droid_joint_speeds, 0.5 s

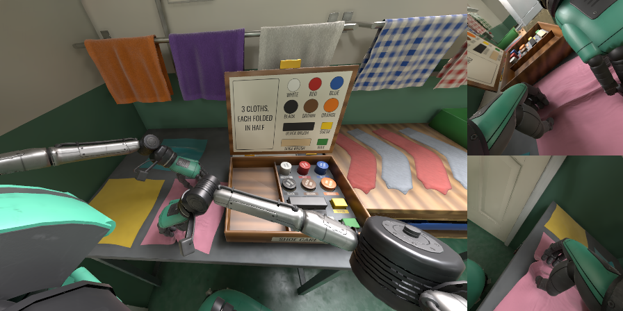R joints 68 -12 -92 85 72 -55 -20, 227 290 15, 0 2 -100, -38 92 2, 35, tips 15 23 124, 21 73 125, 4 73 125, -12 73 122, -28 75 109. L joints 70 93 -87 108 125 -47 -75, 381 346 14, 1 -3 -100, -37 93 -3, 29, tips 16 -29 123, 21 -73 125, 4 -72 125, -13 -73 122, -28 -75 109. Torso joints 234. Base. Head 26 35. Camera 137 38 491, 65 36 -67, 43 -90 -6

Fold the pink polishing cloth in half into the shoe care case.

[0.00, 0.00, 0.00, 0.00, 0.00, 0.00, 0.00, 0.53, 0.001, -0.002, 0.003, 0.000, -0.005, 0.000, 0.000, -0.002, -0.001, 0.000, 0.000, 0.000, 0.000, 0.000, 0.000, 0.00, 0.00, 0.00, 0.00, 0.00, 0.00, 0.00, 0.54, 0.001, 0.013, 0.001, 0.000, 0.002, -0.002, 0.000, 0.000, 0.000, 0.000, 0.000, 0.000, 0.000, 0.000, 0.000, 0.000, 0.000, 0.000, 0.000, 0.00, 0.00]
